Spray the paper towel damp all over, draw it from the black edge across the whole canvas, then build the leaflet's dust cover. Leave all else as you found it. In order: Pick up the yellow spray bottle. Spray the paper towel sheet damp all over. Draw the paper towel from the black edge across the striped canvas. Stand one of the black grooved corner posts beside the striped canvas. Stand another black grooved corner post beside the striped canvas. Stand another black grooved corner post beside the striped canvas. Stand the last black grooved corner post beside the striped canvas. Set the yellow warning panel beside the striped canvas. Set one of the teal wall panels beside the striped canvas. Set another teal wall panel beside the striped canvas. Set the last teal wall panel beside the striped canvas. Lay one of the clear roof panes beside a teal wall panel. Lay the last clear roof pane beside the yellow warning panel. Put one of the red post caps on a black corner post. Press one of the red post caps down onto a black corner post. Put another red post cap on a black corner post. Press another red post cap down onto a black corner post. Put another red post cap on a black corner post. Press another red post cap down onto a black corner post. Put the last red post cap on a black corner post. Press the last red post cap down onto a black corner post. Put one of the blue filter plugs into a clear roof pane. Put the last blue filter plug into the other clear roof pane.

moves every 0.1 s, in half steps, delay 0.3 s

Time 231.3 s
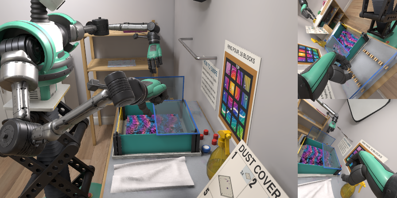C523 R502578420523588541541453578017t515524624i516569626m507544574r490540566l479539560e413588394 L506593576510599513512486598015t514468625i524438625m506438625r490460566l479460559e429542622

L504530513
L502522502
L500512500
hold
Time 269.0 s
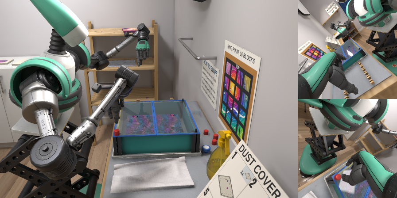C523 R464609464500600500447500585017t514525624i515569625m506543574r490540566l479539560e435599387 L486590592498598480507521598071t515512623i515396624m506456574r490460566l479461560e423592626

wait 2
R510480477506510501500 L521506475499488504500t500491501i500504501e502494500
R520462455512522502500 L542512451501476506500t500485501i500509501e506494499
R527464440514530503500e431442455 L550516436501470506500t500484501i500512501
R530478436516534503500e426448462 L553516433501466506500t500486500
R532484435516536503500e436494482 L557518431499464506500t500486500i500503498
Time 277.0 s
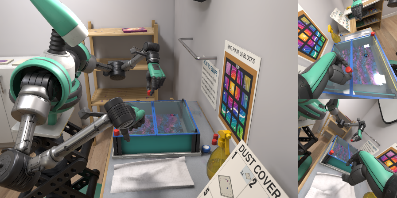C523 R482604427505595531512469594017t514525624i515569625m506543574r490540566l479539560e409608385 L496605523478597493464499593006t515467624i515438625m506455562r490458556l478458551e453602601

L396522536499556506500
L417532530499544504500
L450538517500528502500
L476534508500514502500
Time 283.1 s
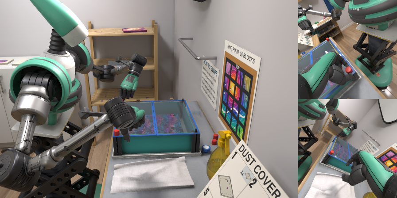C523 R482604427505595531512469594017t514525624i515569625m506543574r490540566l479539560e409608385 L464621536475597507524499597011t515471624i516435625m506455562r490458556l478458551e435609612

hold
Li500499500
Li500501500
Li500501500
hold
L500496500
L500482500
L498468500t500501500m500501504r500501502l500501501
L497468495498500491500t500502500i499499500m500502507r500501506l500500503
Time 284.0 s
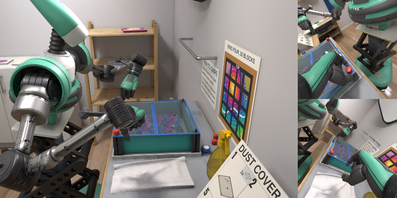C523 R482604427505595531512469594017t514525624i515569625m506543574r490540566l479539560e409608385 L464621536475597507524499597014t515473624i516433625m506455562r490458556l478458551e435609612

L494478489495500483500m500502508l500501503
L489490484493500474500m500500506l501503504
L487496481491500470500i500499500m500499504r500500502l501502504
L489500484493500474500m500499503r500500502l501501503
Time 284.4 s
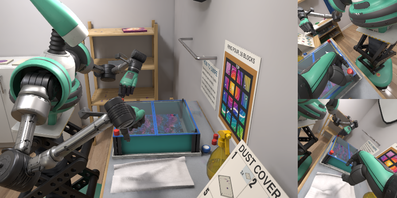C523 R482604427505595531512469594017t514525624i515569625m506543574r490540566l479539560e409608385 L464616535477597507524499597014t515473624i515433625m506456566r490459559l478459553e437608612

L492500488495500481500r500500502
L497500493496500489500m500500502r500500502l500500502
Lr500500502
L500500500
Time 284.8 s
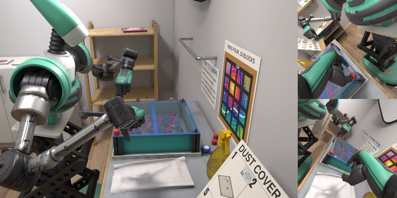C523 R482604427505595531512469594017t514525624i515569625m506543574r490540566l479539560e409608385 L462615532496600501524500597016t515474624i515431625m507457572r490459563l479461557e433608614

hold
hold
hold
L500502500
L500508500
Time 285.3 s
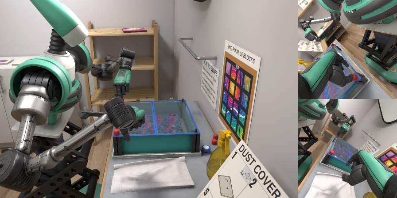C523 R482604427505595531512469594017t514525624i515569625m506543574r490540566l479539560e409608385 L462615531501600499524501597016t515474624i515431625m507457574r490459566l479461559e432608615

L500514500
L500516500t500501501
L500520500t500501501
L500520500500500502500
L500522500
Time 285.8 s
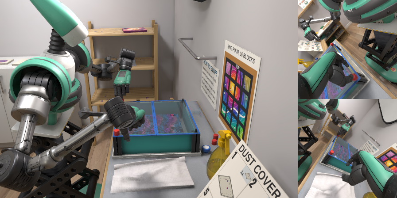C523 R482604427505595531512469594017t514525624i515569625m506543574r490540566l479539560e409608385 L462616531501600500524500597016t515475624i515431625m507457574r490459566l479461559e431608615

L500524500
hold
hold
L502524500
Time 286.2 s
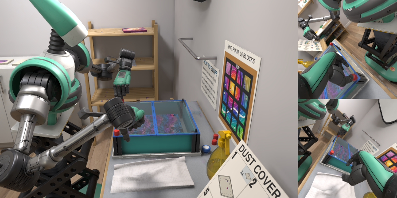C523 R482604427505595531512469594017t514525624i515569625m506543574r490540566l479539560e409608385 L462616531501600501524499597016t515475624i515431625m507457574r490459566l479461559e432608615

hold
Lt501502502
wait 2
L502486500
L502470500
L500464500t500501500
L498470502t500499499
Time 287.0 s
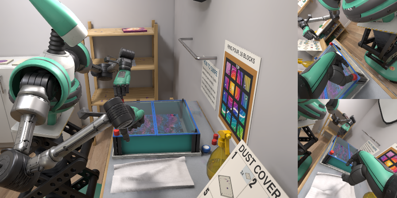C523 R482604427505595531512469594017t514525624i515569625m506543574r490540566l479539560e409608385 L462616531501600502524498597016t515474625i515431625m507457574r490459566l479461559e432608615

L498480500
L500492500
hold
hold
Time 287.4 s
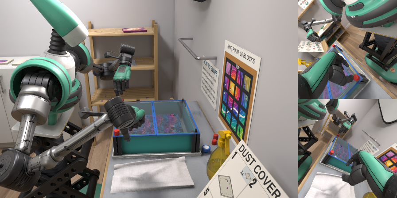C523 R482604427505595531512469594017t514525624i515569625m506543574r490540566l479539560e409608385 L462610531500600500524500597017t515476625i515431625m507457574r490459566l479461559e435606614

L500478500
L500460500
L500468500
hold
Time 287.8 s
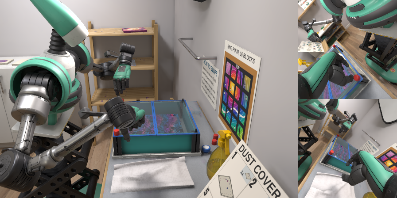C523 R482604427505595531512469594017t514525624i515569625m506543574r490540566l479539560e409608385 L462608531500600500524500597017t516475625i515431625m507457574r490459566l479461559e436606613

hold
hold
hold
hold
hold
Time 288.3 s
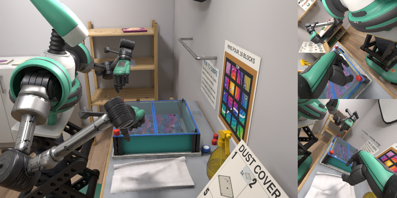C523 R482604427505595531512469594017t514525624i515569625m506543574r490540566l479539560e409608385 L462604531500600500524500597017t515475625i515431625m507457574r490459566l479461559e438604613

L500502500
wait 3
R500502500e503510505 L500496500
R500512500e512530512 Le511506498
R502522500e519548518 Le521514496
R502530500500500502500e521560518 L500498498e529522495
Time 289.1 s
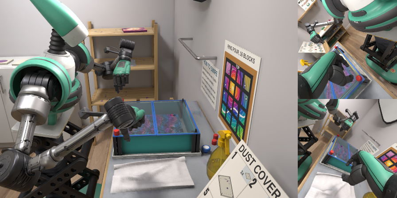C523 R482604427505595531512469594017t514525624i515569625m506543574r490540566l479539560e409609385 L462604531500600500524500597017t515475625i515431625m507457574r490459566l479461559e439604613

R502534500e521562516 Le536526492
R500534500e520562514 Le540528493
R498532500e518558511 L498498500e538526493
R500526500e517550509 Le534522492
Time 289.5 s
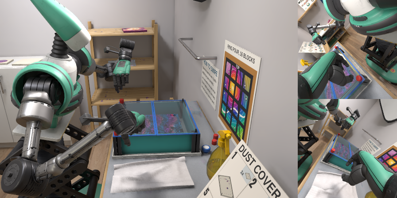C523 R483610427504595531513469594017t514525624i515569625m506543574r490540566l479539560e412617388 L462604531500600500524500597017t515475625i515431625m507457574r490459566l479461559e442607612

R500518502e515538509 Le525516495
R498508502e511526508 L500500500
R496500499500500498500e507512505
hold
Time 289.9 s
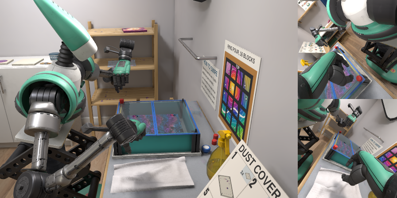C523 R483616427504595531513469594017t514525624i515569625m506543574r490540566l479539560e416629391 L462604531501600500524500597017t515475625i515431625m507457574r490459566l479461559e450612610

hold
hold
R523492517499496496500t501499500e506470479 L509498526494492499500
R548482535498490489500e525448466 L520492555490486500500
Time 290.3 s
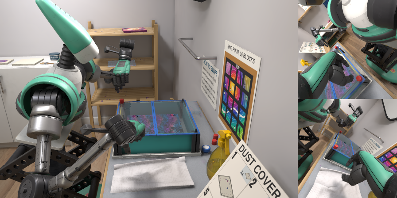C523 R482616427505595531512469594017t514525624i515569625m506543574r490540566l479539560e418632392 L462604531500600500524500597017t515475625i515431625m507457574r490459566l479461559e452614610

R572478552495486485500 L531488583484480499500
R584482560495486481500 L537488596482476499500e412512545
R592488566496484479500 L540486603482472497500e417516533
R594492566496484477500 L540486603482472499500e427518521
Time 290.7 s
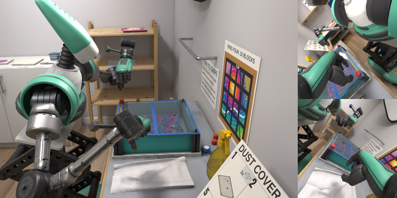C523 R489614432508595530506470595018t515524624i515569625m506543574r490540566l479539560e420627388 L465603538501600495518505598017t515475625i515431625m507457574r490459566l479461559e446614614

R596496564496484477500e598496540 L540486605480472498500e431506520
R596498566496484477500 L542484605482472497500e447508513
R595500568496482477500 L542484605482472497500e469514500
R593500568496482477500 L540486605482472499500e480514498
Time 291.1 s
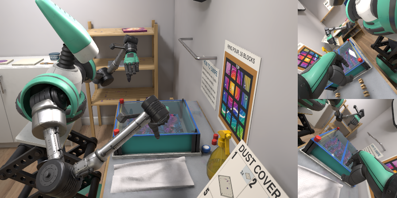C523 R511612446519594528490474596018t515524624i515569625m506543574r490540566l479539560e441617389 L475599561505598479495521598017t515475625i515431625m507457574r490459566l479461559e425618623

R593502568494484477500 L540488605480474498500e472496507
R593502568494484477500 L540486603480474498500e478488510
R594498566494484477500 L537484596482474497500
R594504566496482477500 L531490585486476497500
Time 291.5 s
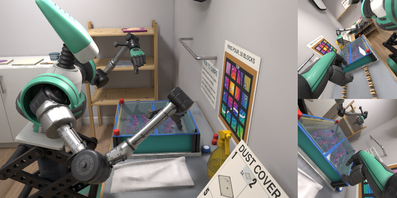C523 R528612458528592528476479595018t515524624i515569625m506543574r490540566l479539560e456617399 L482597580511594468479533592017t515475625i515431625m507457574r490459566l479461559e421620623

R594512566496482477500 L525492564490482498500
R590526565494484477500 L517494542494488501500
R584544560494486479500 L510496522496494499500
R576560553495486481500 L504498511498496500500
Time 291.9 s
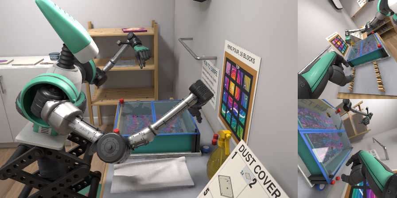C523 R551614473539587529460488591018t515524624i515569625m506543574r490540566l479539560e474610419 L490593600519589459463545581017t515475625i515431625m507457574r490459566l479461559e418618624

R563572544497488483500 L501500504
R548574535497492485500 L502500502
R532560524498496489500
R518542513499496494500
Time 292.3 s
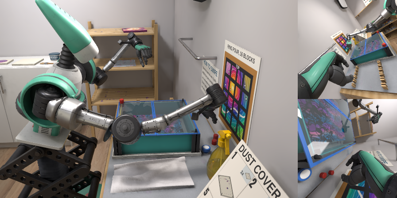C523 R566623483546583530451496587018t515524624i515569625m506543574r490540566l479539560e480604431 L492593603521588458460547579017t515475625i515431625m507457574r490459566l479461559e418617624

R509524508
R506512503
R504506503
hold
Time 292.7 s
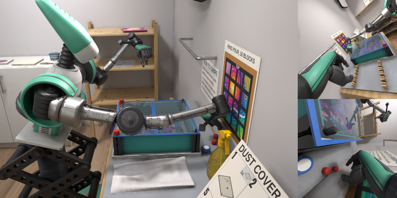C523 R572635487550581531447500585018t515524624i515569625m506543574r490540566l479539560e483601442 L492593604521588458460547579017t515475625i515431625m507457574r490459566l479461559e418617625

hold
hold
R500524500500500498500
R502550500498500498500
R502556500
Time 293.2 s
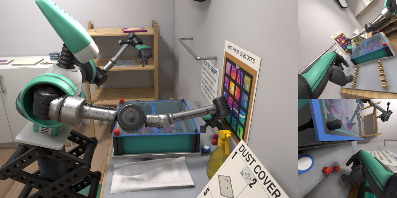C523 R573636488550581531447500585018t515524624i515569625m506543574r490540566l479539560e483600443 L492593604521588458460547579017t515475625i515431625m507457574r490459566l479461559e418617625

R502540500
R500522500
R500508500
Ri500501500
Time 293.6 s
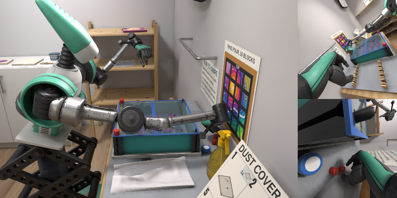C523 R573644488551581531447501585018t515524624i515569625m506543574r490540566l479539560e483602445 L492593603521588458460547579017t515475625i515431625m507457574r490459566l479461559e418617625

hold
Rt500503500i500497500
R500500500500500500500t500505500i500496500
Ri500496500
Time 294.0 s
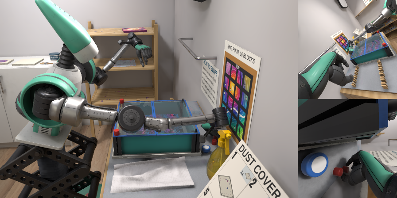C523 R573646488551580531447501585018t515524624i515570625m506543574r490540566l479539560e483602446 L492593603521588458460547579017t515475625i515431625m507457574r490459566l479461559e418617625

Rt500504500i501495500
Rt500504500i501494500
Rt500504500
Rt500504500i501493499
Rt500504500i501492499
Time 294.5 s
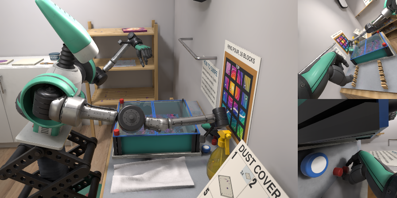C523 R573646488551580531447501585012t515529624i515568626m506543574r490540566l479539560e483602446 L492593604521588458460547579017t515475625i515431625m507457574r490459566l479461559e418617625

Rt499500500i500496499
Rt500506498i501491497m500500499r500500499l500500499
Rt501513495i502485495m500500497r500500497l500500497
Rt502518494i503482494l501500497
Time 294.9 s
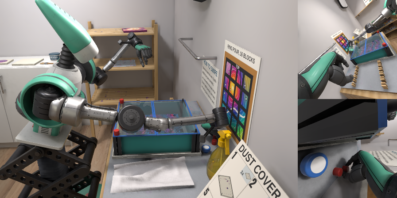C523 R573646488551580531447501585007t515532625i515565626m506543574r490540566l479539560e483602446 L492593604521588458460547579017t515475625i515431625m507457574r490459566l479461559e418617625

Rt502516494m500500497r500500497
Rt502515495m500500497r500500497l501501497
Rm500500497r500500497
Rt501515495m500500497r500500497l500500498
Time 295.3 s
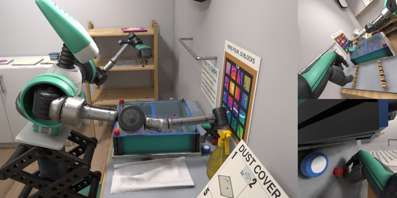C523 R573646488551580531447501585005t515533624i515563625m506543572r490540564l479539557e483602446 L492593604521588458460547579017t515475625i515431625m507457574r490459566l479461559e418617625

Rm500500497r500500497l500500498
R500496500
R500474500m500500497r500501497l500501498
R500448500t501513496i502485495m500500497
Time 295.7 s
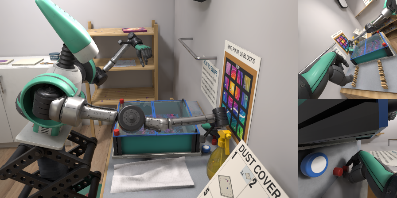C523 R573646488551580531447501585005t516534624i515563625m506544568r490540561l479540554e483602446 L492593604521588458460547579017t515475625i515431625m507457574r490459566l479461559e418617625

R498428500t501507498i502490497
R496424497500502500500t500506499i501492498m500501498r499501499l500501499
R488438490500510500500m500501499r499502499
R477454480500518500500m500501500e480544431
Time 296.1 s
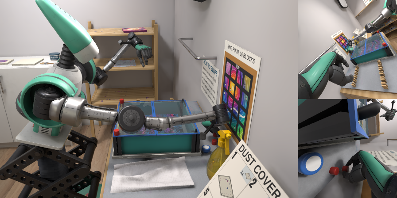C523 R573641488551580531448501585005t515533624i515563625m506544565r490541557l479540552e483601444 L492593603521588458460547579017t515475625i515431625m507457574r490459566l479461559e418617625

R468464474502522500500t501509497
R459462466502530500500t501510497i501490497
R447462456502540500500t501512496i502488496
R434462447500548500500t501514495i502485495
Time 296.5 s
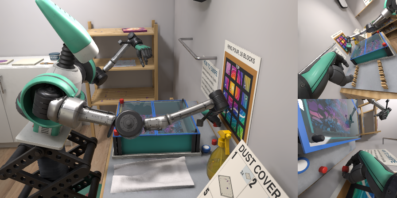C523 R571628485553580527454501589007t515532624i515563625m507545563r490542556l478541551e481605436 L492593604521588458460547579017t515475625i515431625m507457574r490459566l479461559e418617625

R429460444500552500500t502516495i503484495
R429460444502552500500i503483495
R433462447502550500500t502516495
R445474455500542502500m500500499
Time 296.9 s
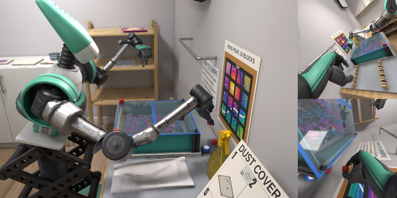C523 R561621476559580511480501598006t515533624i515563625m507545563r490542556l478541551e472615418 L492593604521588458460547579017t515475625i515431625m507457574r490459566l479461559e418617625

R465498471500528502500
R481516484500516502500
R491516492500508500500t502513495i502486495
R496506497t501508497i501491497r500501499
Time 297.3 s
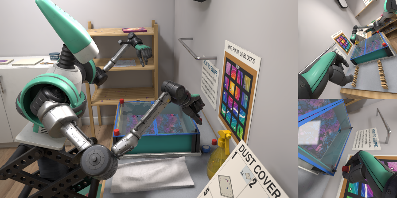C523 R547613464559580491515500599006t515533624i516563626m507545563r490542556l478541551e460617403 L492593603521588458460547579017t515475625i515431625m507457574r490459566l479461559e418617625

R498502500t501507498i501493498
Rm500500501
Rr500500501
hold
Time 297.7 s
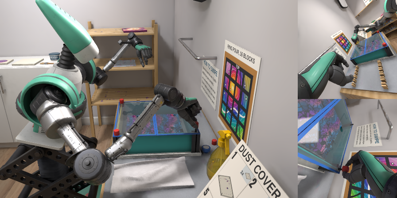C523 R544616462558580486522500597006t516532624i516563625m507545562r490543556l478541551e457618400 L492593603521588458460547579017t515475625i515431625m507457574r490459566l479461559e418617625

hold
R498500498
R499504496496502501500
R499508494
R498510498498500502500
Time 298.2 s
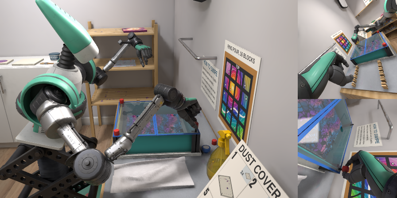C523 R544616462558580486522500597007t516532624i516563626m507545563r490543557l478541551e457618400 L492593603521588458460547579017t515475625i515431625m507457574r490459566l479461559e418617625

R498510500
R500510500
R500514500t501509498i501491498
R500498500t502512497i501488497r500500499
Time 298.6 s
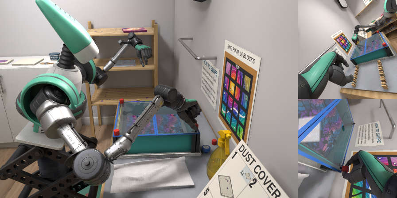C523 R544618461557580484523503597007t516532624i516563626m507545563r490543557l478541551e456618400 L492593603521588458460547579017t515475625i515431625m507457574r490459566l479461559e418617625

hold
hold
R500500500i502488496
hold
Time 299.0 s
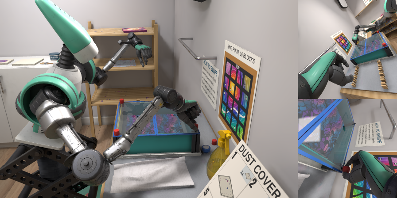C523 R544618461558580484523503597006t515533624i515563626m507545563r490543557l478541551e456618400 L492593603521588458460547579017t515475625i515431625m507457574r490459566l479461559e418617625

hold
R500494500t501507498i501492498
R500490500
R502490500
